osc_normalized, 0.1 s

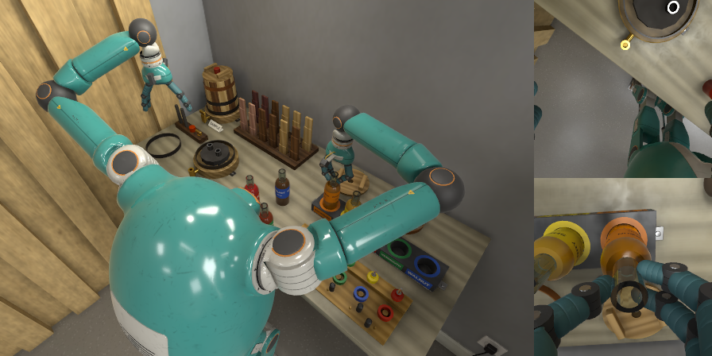R 454 -152 998, 1 2 -100, 19 98 2, 13, tips 0 -14 145, 12 19 146, -12 14 146. L 306 398 1172, 0 0 -100, 42 -91 0, 126, tips 0 75 145, 12 -74 147, -12 -74 147. Base. Camera -219 -379 1726, 55 41 -72, 56 -83 -5

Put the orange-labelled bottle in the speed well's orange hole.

[0.001, 0.001, -0.043, 0.000, 0.000, 0.000, 0.99, 0.000, 0.000, 0.000, 0.000, 0.000, 0.000, 0.000, 0.000, 0.000, 0.000, 0.000, 0.000, 0.000, 0.000, 0.000, -1.00, 0.000, 0.000, 0.000, 0.000, 0.000, 0.000, 0.000, 0.000, 0.000, 0.000, 0.000, 0.000]
